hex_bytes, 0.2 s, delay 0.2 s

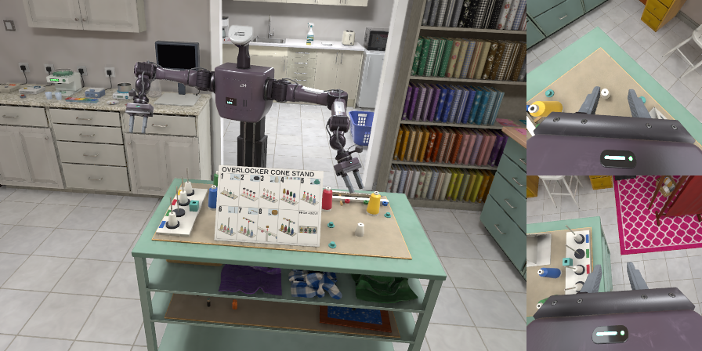R -545 648 1641, -5 82 -57, -100 0 8, 46. L 417 775 1400, 39 78 -49, -78 0 -62, 51. Base. Camera 1808, 2 46 89, 100 -4 0

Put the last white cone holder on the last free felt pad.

80080080080080080094C6CD7AFA1084483E7BB89B800800800
